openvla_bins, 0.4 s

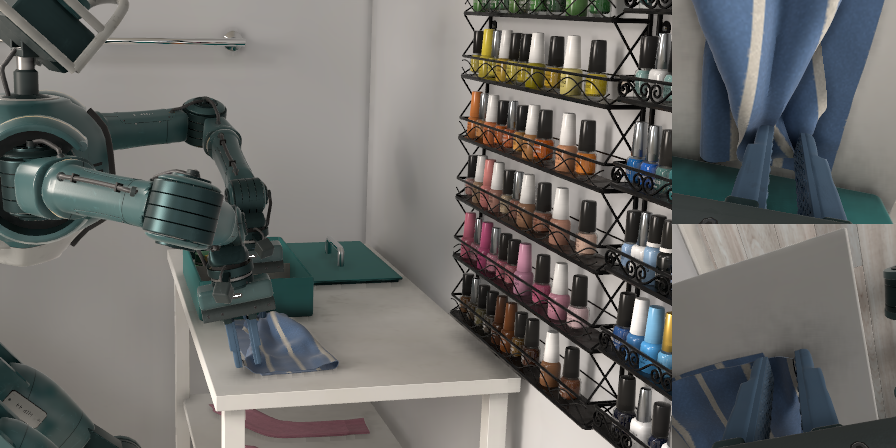R -137 205 1654, 16 96 23, -97 19 -13, 18. L -146 155 1905, 5 98 21, -98 8 -15, 18. Base. Camera 1273, 2 -98 -20

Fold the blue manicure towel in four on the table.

118 91 106 121 105 158 42 89 123 119 127 126 128 133 128 128 128
